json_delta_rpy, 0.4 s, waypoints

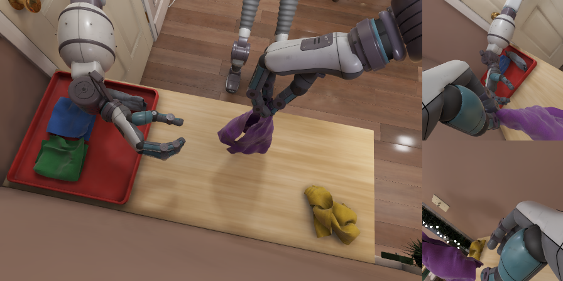R 790 -277 174, -24 95 -19, 97 25 -1, 34, tips 21 31 153, 30 85 155, 6 85 154. L 770 -82 363, 33 -10 -94, 20 98 -3, 0, tips 20 -52 154, 31 -64 155, 7 -61 153. Base. Camera 980 -177 765, -29 -1 -96, -14 99 3

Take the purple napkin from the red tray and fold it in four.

{"right": {"position": {"x": 0.1, "y": 0.0, "z": -0.1}, "thumb": {"thumb_x": 0.1, "thumb_y": -0.4, "thumb_z": 0.0}, "index": {"index_x": 0.0, "index_y": 0.1, "index_z": 0.0}, "middle": {"middle_x": 0.0, "middle_y": 0.1, "middle_z": 0.0}}, "left": {"position": {"x": -0.9, "y": 0.1, "z": 0.5}, "rotation": {"roll": -2.9, "pitch": -5.8, "yaw": -15.8}, "thumb": {"thumb_x": 5.2, "thumb_y": -36.8, "thumb_z": -17.4}, "index": {"index_x": -3.6, "index_y": 26.6, "index_z": -12.8}, "middle": {"middle_x": -0.3, "middle_y": 9.5, "middle_z": -5.1}}}
